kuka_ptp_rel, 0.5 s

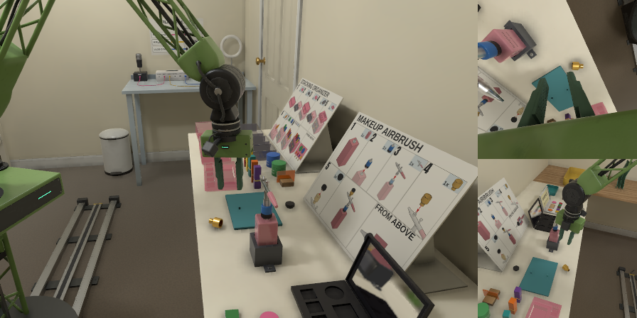R joints -6 32 109 0 36 -89, 803 74 133, 5 1 -100, -100 -8 -5, 35. Torso joints 566. Base. Camera 1017 -663 515, -24 90 -37, 97 25 0

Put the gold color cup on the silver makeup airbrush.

PTP_REL {A1 -1.74, A2 0.33, A3 4.23, A4 0.19, A5 -3.91, A6 -40.71}
GRIP(37.7)
